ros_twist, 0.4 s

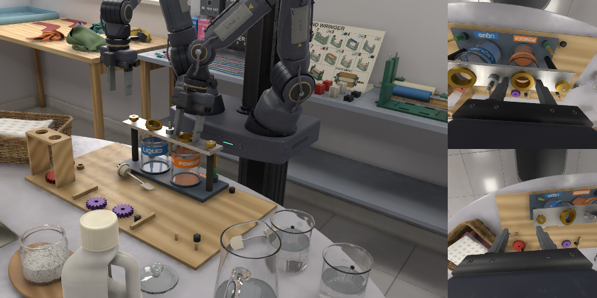R 378 -203 971, 0 0 -100, 0 100 0, 58. L 380 58 898, 25 0 -97, 0 100 0, 58. Base. Camera 1292 822 1385, -75 -52 -41, -59 81 5

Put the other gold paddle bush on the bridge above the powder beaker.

right_twist: {linear: {x: 0.017, y: 0.003, z: -0.033}, angular: {x: 0.01, y: 0.20, z: -0.34}}
right_gripper: {position: 0.055}
left_twist: {linear: {x: 0.000, y: 0.037, z: 0.056}, angular: {x: 0.01, y: 0.09, z: 0.00}}
left_gripper: {position: 0.058}
cmd_vel: {linear: {x: 0.000, y: 0.000}, angular: {z: 0.000}}
